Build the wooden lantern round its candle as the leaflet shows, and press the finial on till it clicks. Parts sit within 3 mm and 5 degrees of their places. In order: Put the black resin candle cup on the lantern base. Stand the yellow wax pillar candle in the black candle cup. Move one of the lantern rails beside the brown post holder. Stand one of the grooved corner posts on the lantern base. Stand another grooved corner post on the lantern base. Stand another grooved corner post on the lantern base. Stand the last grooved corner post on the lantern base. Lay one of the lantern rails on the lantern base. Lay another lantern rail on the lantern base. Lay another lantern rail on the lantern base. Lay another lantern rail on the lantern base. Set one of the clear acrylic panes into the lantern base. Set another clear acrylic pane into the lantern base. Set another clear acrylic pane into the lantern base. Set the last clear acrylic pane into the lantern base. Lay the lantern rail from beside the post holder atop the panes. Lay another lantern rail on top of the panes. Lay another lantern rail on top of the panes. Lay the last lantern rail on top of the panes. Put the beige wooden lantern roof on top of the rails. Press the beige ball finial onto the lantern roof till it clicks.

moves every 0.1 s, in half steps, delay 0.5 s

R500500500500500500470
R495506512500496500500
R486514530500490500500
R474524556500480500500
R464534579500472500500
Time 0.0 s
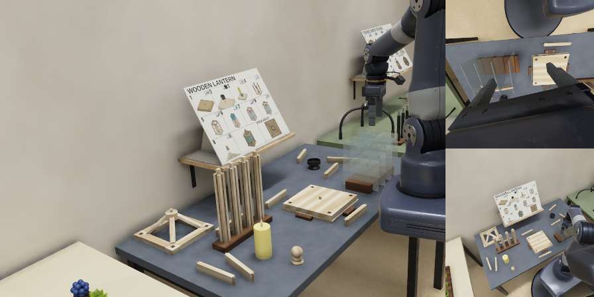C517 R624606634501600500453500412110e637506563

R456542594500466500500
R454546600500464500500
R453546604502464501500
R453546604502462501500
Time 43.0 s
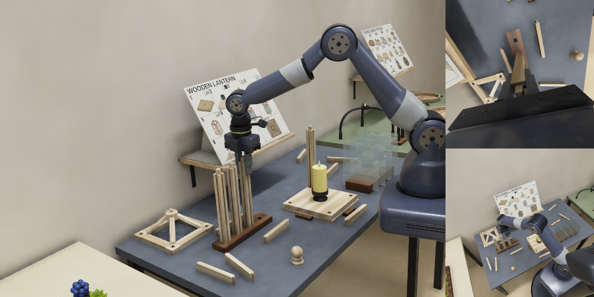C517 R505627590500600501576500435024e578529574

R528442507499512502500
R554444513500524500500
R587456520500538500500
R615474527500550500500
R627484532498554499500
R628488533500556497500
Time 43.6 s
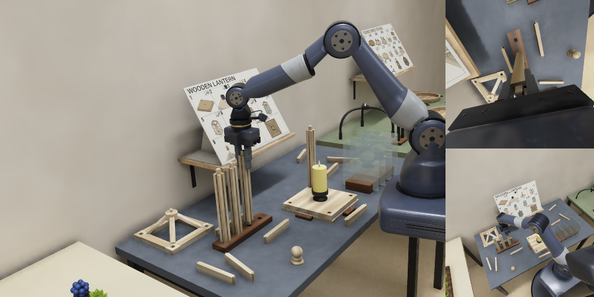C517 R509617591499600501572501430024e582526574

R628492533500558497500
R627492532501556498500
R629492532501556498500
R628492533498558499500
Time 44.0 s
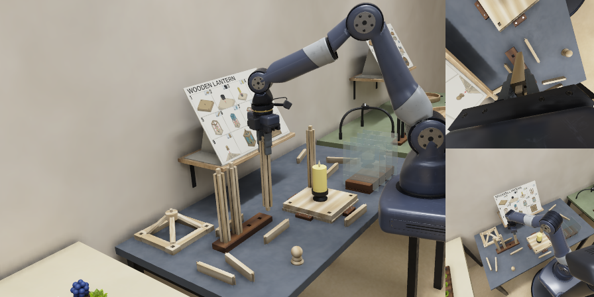C517 R530612596499600500546501411024e601515573

R626492539498558499500
R622492546501558498500
R615492561501558498500
R605494576500556497500
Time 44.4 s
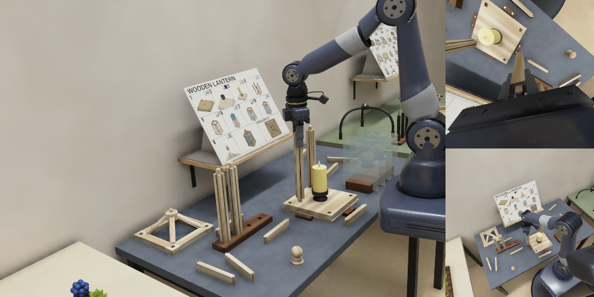C517 R561611604500600501499501400024e621508570

R587512577500548497500
R570530566500540497500
R541540539501524498500
R516538516501508498500
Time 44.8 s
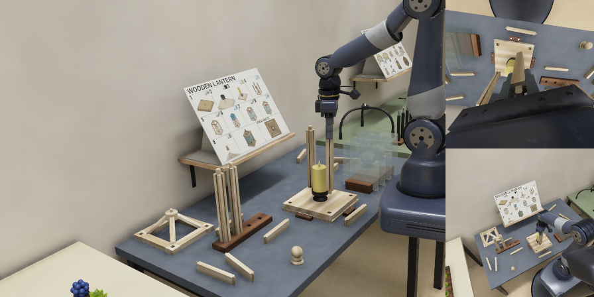C517 R585609613499600500461500408024e635506563

R503524505
hold
hold
hold
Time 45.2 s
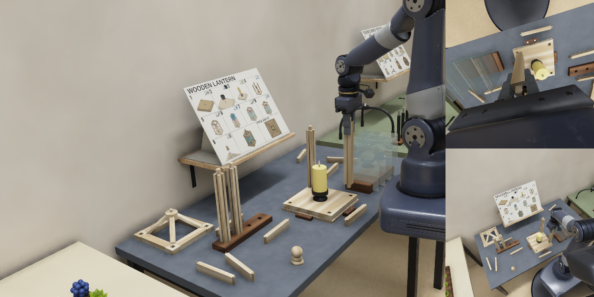C517 R599615626500600499435499424024e634507568

hold
hold
R500500500
R497500500
hold
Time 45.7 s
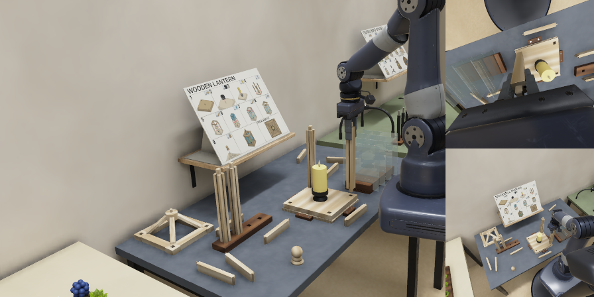C517 R600618626501600500435500424024e632507570

R500500500
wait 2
R500508500
R501516498
R503518500
R502516501
R500516500
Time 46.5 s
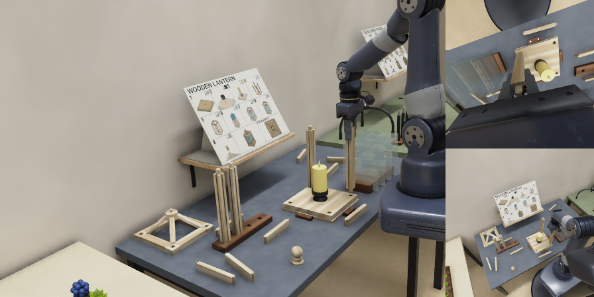C517 R599618626501600500435500424024e632507570

R500518500
R500518500
R500516500
R500508500
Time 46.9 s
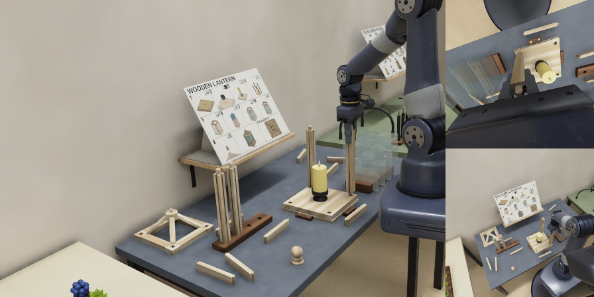C517 R600622626501600500435500424024e631507573

hold
hold
R500506500500500500513
hold
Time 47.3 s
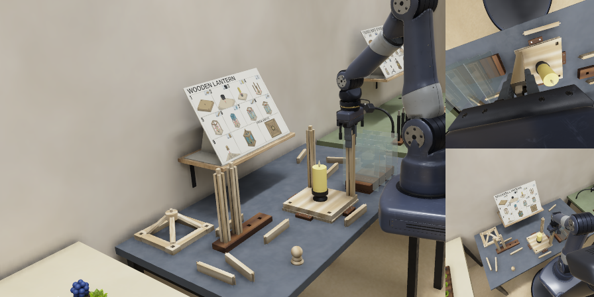C517 R599625626501600500435500424024e629508575

hold
hold
hold
hold
R500474500500500500505
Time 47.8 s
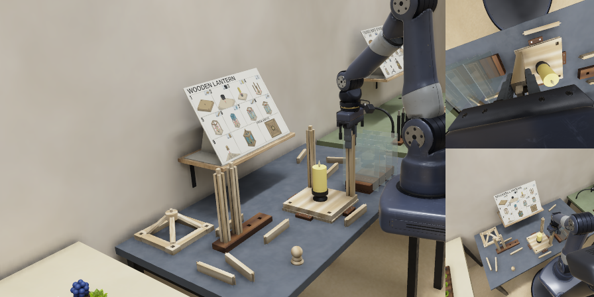C517 R599626626501600500435500424035e629508576

R500446500
R500424500
R495412496500504500500
R470420486500514500500
R442438473500526500500
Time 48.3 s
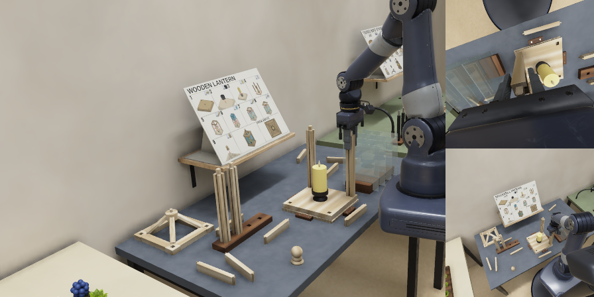C517 R599622626501600500435500424037e630507574

R412464459500538500500
R391484449500546500500
R381492446499550502500
R381492446499552502500
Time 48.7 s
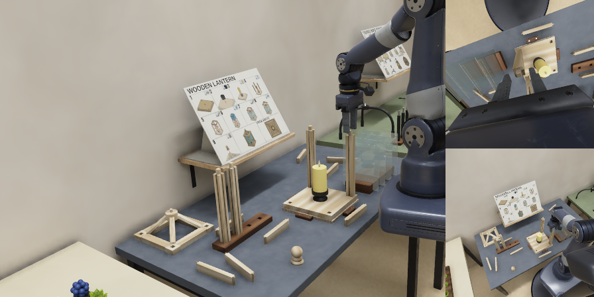C517 R597606625500600500432501427042e636506564

R383492447499552502500
R384494446499550502500
R382494445499550502500
R381492446499552502500
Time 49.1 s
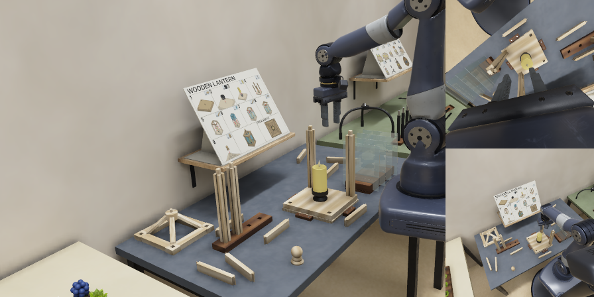C517 R575601615501600501412501453042e632506566

R381492446499552502500
R383492447500552503500
R384494446500550503500
R382494445499550502500
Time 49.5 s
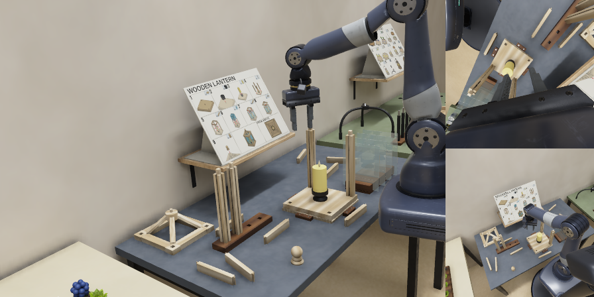C517 R546598601501600501400501495042e619509570

R381494446499552502500
R386498450499550502500
R409522459499538502500
R442546473500526503500
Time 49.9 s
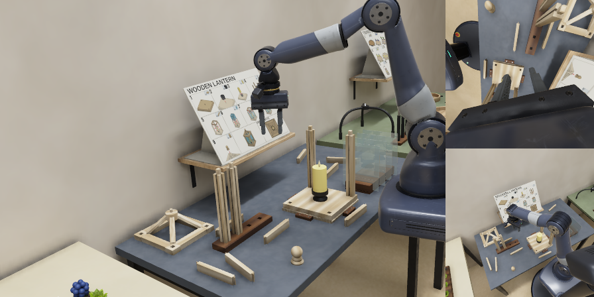C517 R523596591500600501404500529042e601514571

R472552487500514503500
R493544496
R503526503
R503506503500500500500
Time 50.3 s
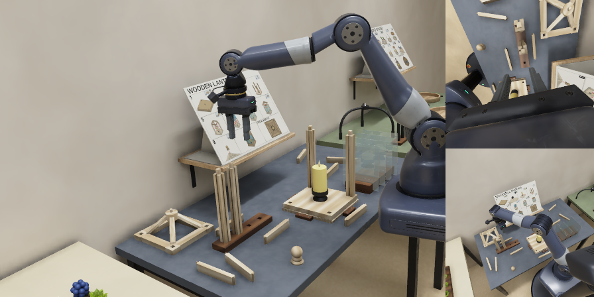C517 R499597580501600501420500560042e581526569

hold
hold
hold
hold
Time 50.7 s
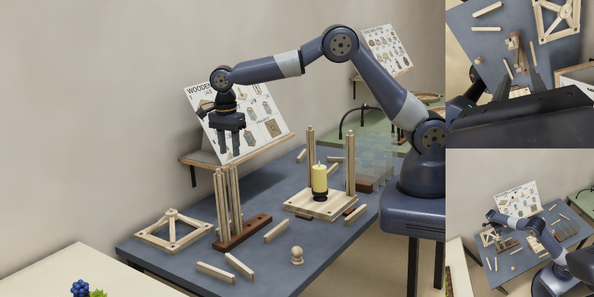C517 R495607578500600501424499565042e577530568

R504498501
R506498502
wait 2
R503498500
hold
R503502500
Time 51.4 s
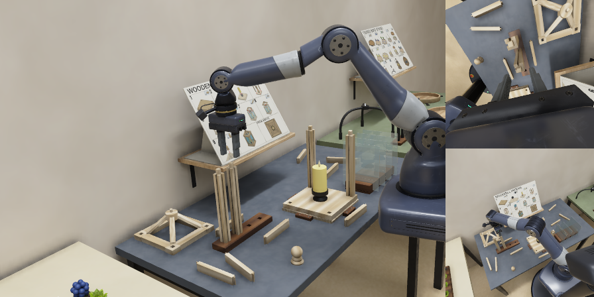C517 R495607578500600501424500565042e577530568

R500522500
R498546499
R500568500
R503578500
R503564500
R502540501
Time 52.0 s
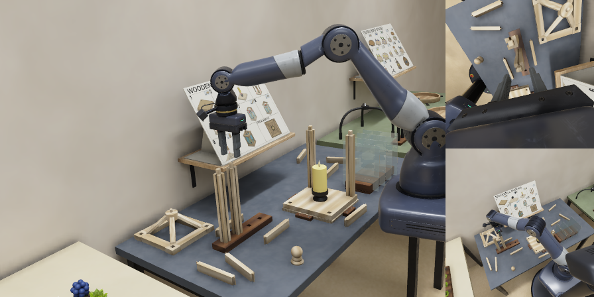C517 R495608578500600501424499565042e576530569

R503518503
hold
R503498500
hold
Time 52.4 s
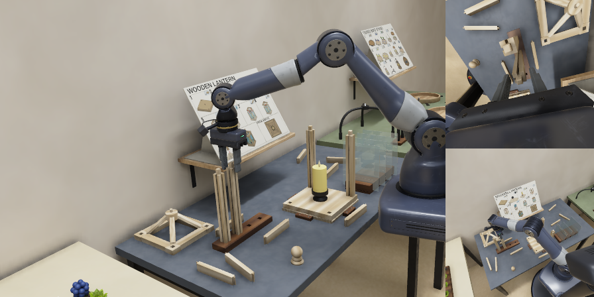C517 R495623578500600501424500565042e572534569

hold
hold
R503498500500498500460
R503498500500498500460
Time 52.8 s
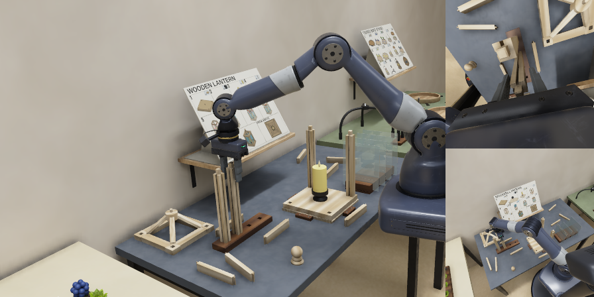C517 R495627578500600501424500565042e571535569

R502498501500500500460
hold
hold
hold
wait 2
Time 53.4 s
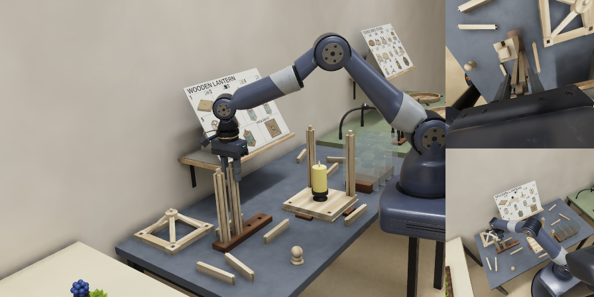C517 R495627578500600501423500564026e571535569

R504474501
R507450504499498502500
R522438518499482502500
R540442536500464500500
R562456554500446500500
R579472570500432500500
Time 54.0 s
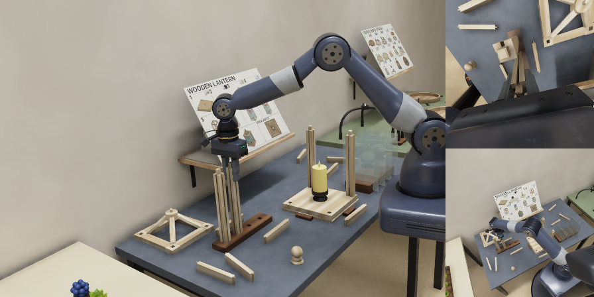C517 R495625578501600501424500565024e572534569

R587482577500424500500
R587486577501422498500
R585488576503422500500
R585488576501422498500
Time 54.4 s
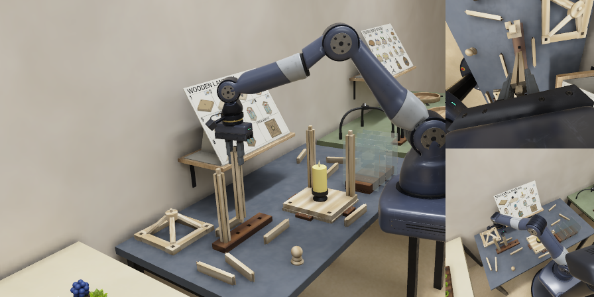C517 R503613585500600500410500543024e581526571

R585488576501422498500
R584492574500424500500
R575508567500432500500
R559526554501444498500
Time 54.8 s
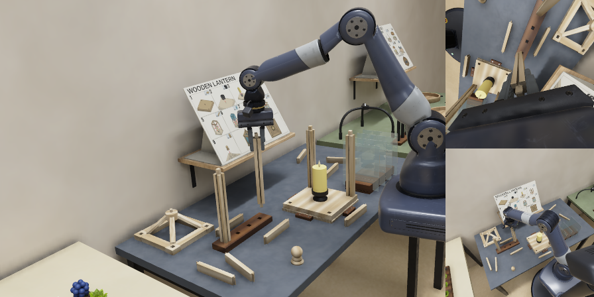C517 R522610602499600501401500486024e595518576

R536538532501466498500
R515538513
R503524503
R500508500502498501500
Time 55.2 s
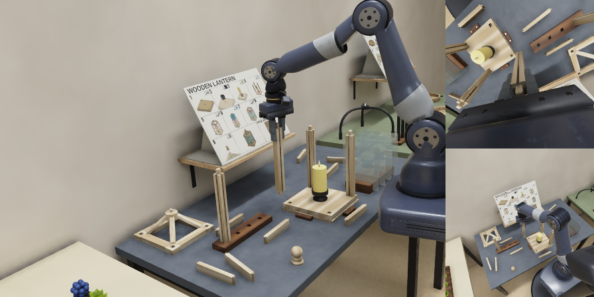C517 R539610618499600500424499435024e605514580

hold
R503496500500500500500
R503498500
hold
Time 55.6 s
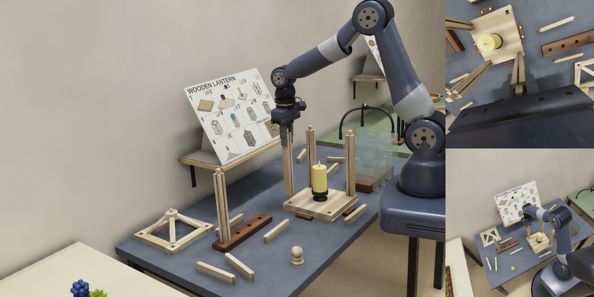C517 R544617622500600500435500424024e604515583

hold
hold
hold
hold
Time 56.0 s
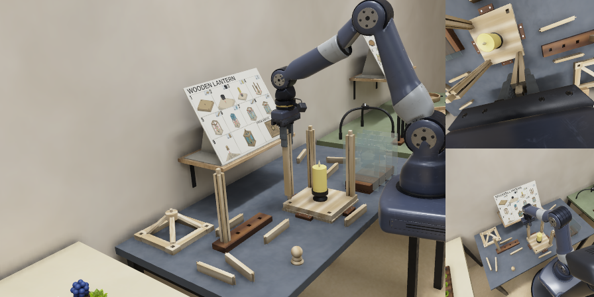C517 R544618622500600501435500424024e604515583

R500498500
R498498499
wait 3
R503508500
R504516498
R504518498
R503516500
R503516500
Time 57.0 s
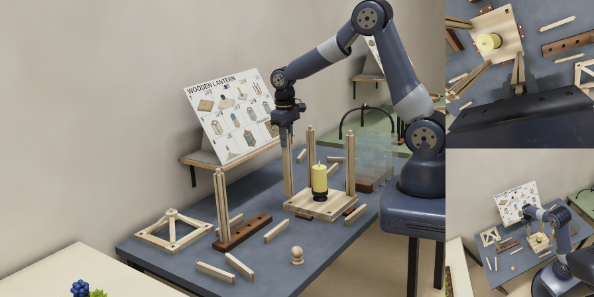C517 R544618622500600501435500424024e604515583

R501516498
R501516498
R500516500
hold
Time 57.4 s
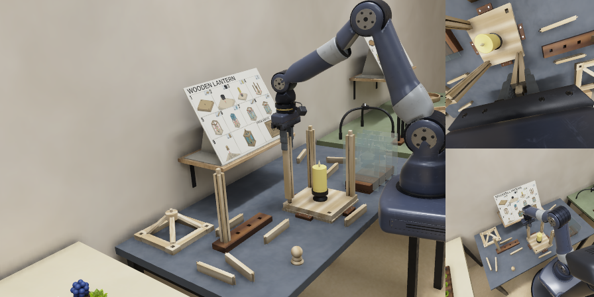C517 R544621622500600501435500424024e603516584

R503504500
hold
hold
hold
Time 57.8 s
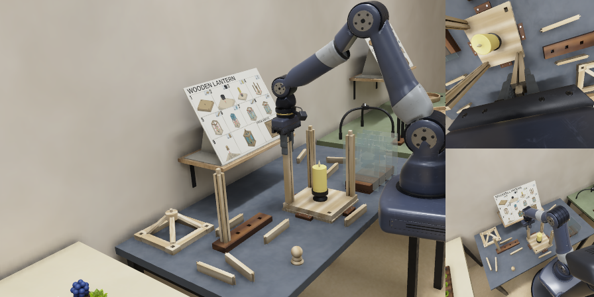C517 R544625622500600501435501424024e601517585

R501504498500500500513
hold
hold
hold
hold
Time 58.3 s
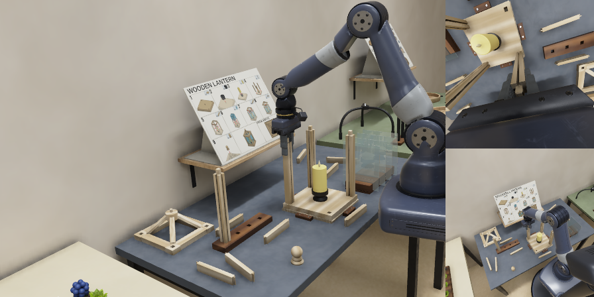C517 R544625622499600501435500424024e601517585

hold
R502476501500500500505
R502450501
R503424500
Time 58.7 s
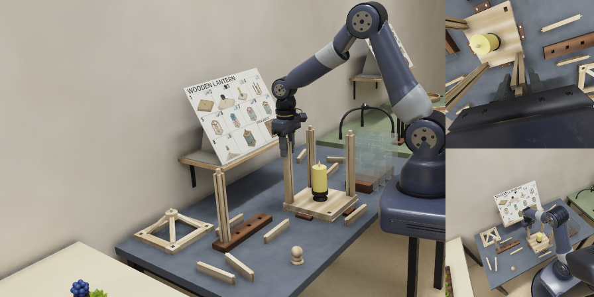C517 R544626622500600501435500424037e601517585

R498412496500504500500
R481418479500516500500
R461434460498532499500
R436458439498550499500
R417478424500562500500
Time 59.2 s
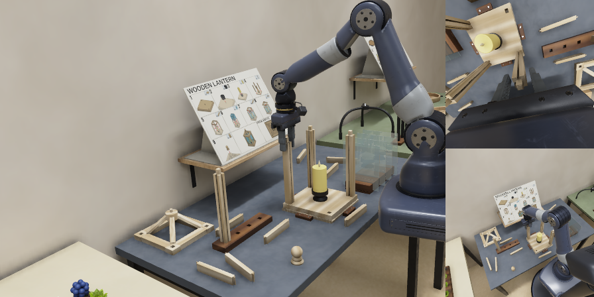C517 R544616622500600501435501424042e605515582

R411488416500568500500
R412490415499570502500
R411488413499570502500
R411488413499570502500
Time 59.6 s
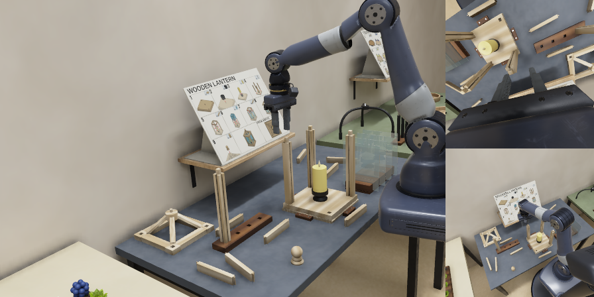C517 R535601614500600501419501441042e605514578

R411488416499570502500
R412488418499570502500
R411490416499570502500
R416496420499564502500
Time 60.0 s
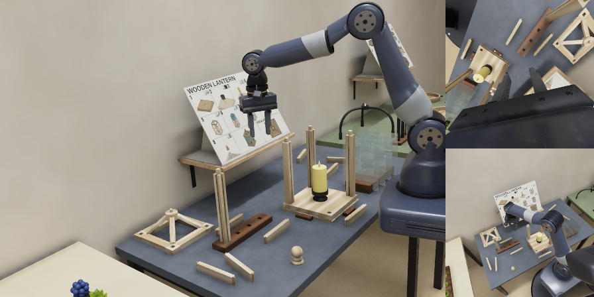C517 R515598595500600501401500490042e593518573

R437520438499550502500
R462544464499534502500
R484550484500518500500
R497542497
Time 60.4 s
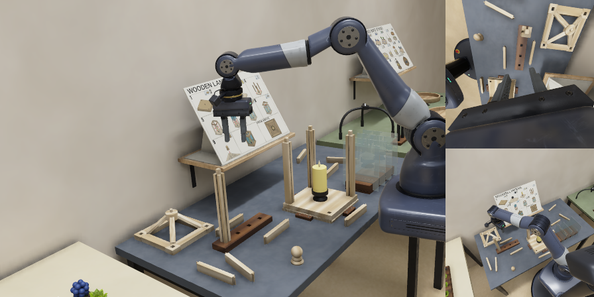C517 R495596576500600501409500542042e578528567

R503524500
hold
hold
hold
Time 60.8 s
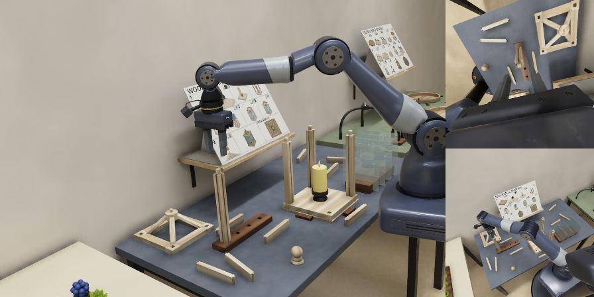C517 R485604567501600501424500565042e568538564

hold
hold
hold
R505496504
hold
